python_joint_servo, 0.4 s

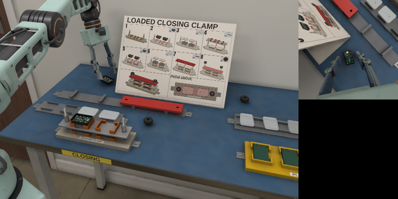R joints -29 76 4 21 -16 93 -53, 639 269 55, -3 -27 -96, -99 11 0, 58. Torso joints 318. Base. Camera -45 -455 549, 68 50 -54, 59 -81 0
arm.servo_j([-0.499, 1.318, 0.062, 0.368, -0.284, 1.626, -0.932])
arm.gripper.move(0.058)
torso.move(0.318)
base.move(0.000, 0.000, 0.000)

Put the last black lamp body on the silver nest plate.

arm.servo_j([-0.498, 1.314, 0.062, 0.438, -0.285, 1.556, -0.922])
